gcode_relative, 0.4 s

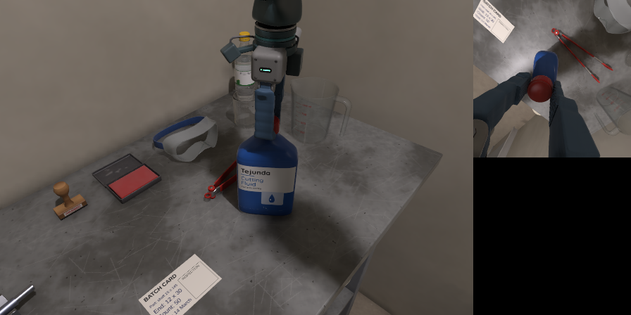R 678 -137 212, -1 2 -100, 46 -89 -2, 38. Camera 357 268 548, 55 -54 -63, -72 -70 -3

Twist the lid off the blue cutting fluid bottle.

G91 G1 X1.0 Y1.0 Z0.3 A0.1 B0.2 C4.0 S0.0
